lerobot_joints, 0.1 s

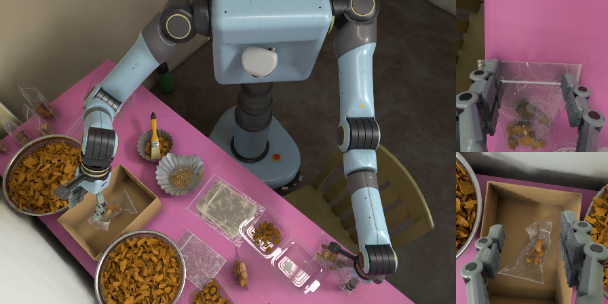R joints 31 49 115 28 -112 -139, 503 -510 197, 40 -39 -83, -59 -80 9, 58. L joints 69 -3 29 -6 -90 53, 693 221 13, 5 8 -100, 77 -64 -2, 62. Torso joints 337. Camera 786 -151 1081, -43 2 -90, 6 100 0
{"right_j1.pos": 30.9, "right_j2.pos": 48.7, "right_j3.pos": 114.6, "right_j4.pos": 27.9, "right_j5.pos": -111.9, "right_j6.pos": -139.0, "right_grip.pos": 56, "left_j1.pos": 68.8, "left_j2.pos": -3.5, "left_j3.pos": 28.5, "left_j4.pos": -6.4, "left_j5.pos": -89.5, "left_j6.pos": 53.2, "left_grip.pos": 59, "t1.pos": 337.0}

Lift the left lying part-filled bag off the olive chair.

{"right_j1.pos": 31.3, "right_j2.pos": 48.7, "right_j3.pos": 114.7, "right_j4.pos": 28.0, "right_j5.pos": -112.2, "right_j6.pos": -139.1, "right_grip.pos": 56, "left_j1.pos": 68.9, "left_j2.pos": -3.5, "left_j3.pos": 27.9, "left_j4.pos": -6.4, "left_j5.pos": -88.9, "left_j6.pos": 53.2, "left_grip.pos": 59, "t1.pos": 335.0}
